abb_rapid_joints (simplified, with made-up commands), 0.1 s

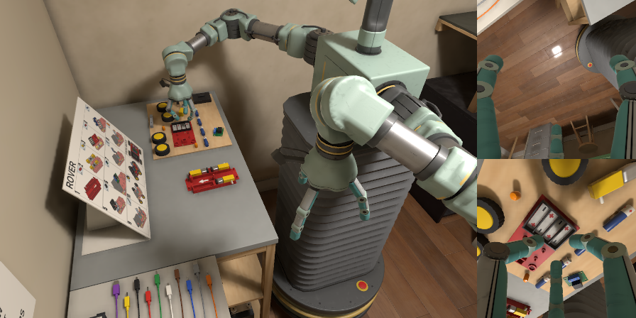R joints 93 59 -103 91 -117 95 -7, 504 -397 68, 0 1 -100, -99 -16 0, 40, tips 0 -28 146, 24 14 146, -24 14 147. L joints 133 72 -101 120 -117 141 -93, 332 369 313, 0 0 -100, 0 -100 0, 142, tips 0 82 147, 71 -41 147, -71 -41 147. Torso joints 329. Base. Camera 596 734 825, -20 -72 -67, -96 29 -2
T_ROB_R: MoveAbsJ [92.7,59.4,-102.8,90.8,-116.5,94.6,-6.5], v10, fine, tool0;
T_ROB_R: g_MoveTo 39.5;
T_ROB_R: Set_thumb [0.0,-27.7,146.3];
T_ROB_R: Set_index [24.3,13.6,146.1];
T_ROB_R: Set_middle [-24.2,13.6,146.5];
T_ROB_L: MoveAbsJ [133.2,71.8,-100.6,120.0,-116.9,140.6,-92.7], v10, fine, tool0;
T_ROB_L: g_MoveTo 142.1;
T_ROB_L: Set_thumb [0.0,82.0,146.6];
T_ROB_L: Set_index [71.1,-41.1,146.5];
T_ROB_L: Set_middle [-71.1,-41.0,146.5];
Set_torso [328.6];
Set_base [0.0,0.0,0.0];

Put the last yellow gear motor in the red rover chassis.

T_ROB_R: MoveAbsJ [91.4,63.9,-101.7,82.9,-116.7,95.4,3.3], v400, fine, tool0;
T_ROB_R: g_MoveTo 39.8;
T_ROB_R: Set_thumb [0.0,-27.8,146.3];
T_ROB_R: Set_index [24.4,13.6,146.1];
T_ROB_R: Set_middle [-24.7,13.5,146.5];
